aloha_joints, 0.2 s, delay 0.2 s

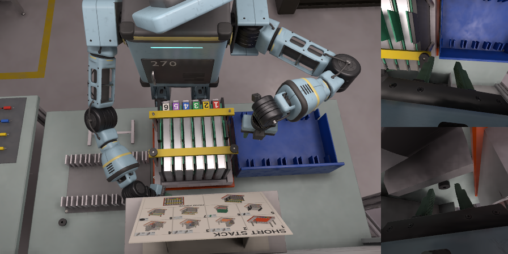R joints 54 12 -53 53 79 -56 116, 549 -29 805, 12 65 -75, -98 18 0, 44. L joints 99 62 -81 127 96 -98 -122, 345 272 1099, 0 0 -100, 11 99 0, 44. Torso joints 514. Base. Camera 717 39 2119, -37 1 -93, 0 100 1
[1.731, 1.090, -1.412, 2.214, 1.675, -1.705, -2.122, 0.40, 0.940, 0.209, -0.932, 0.918, 1.372, -0.984, 2.030, 0.40, 0.514, 0.000, 0.000, 0.000]

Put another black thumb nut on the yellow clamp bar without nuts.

[1.731, 1.091, -1.412, 2.214, 1.676, -1.705, -2.123, 0.40, 0.948, 0.181, -0.933, 0.880, 1.366, -0.972, 2.022, 0.40, 0.514, 0.000, 0.000, 0.000]
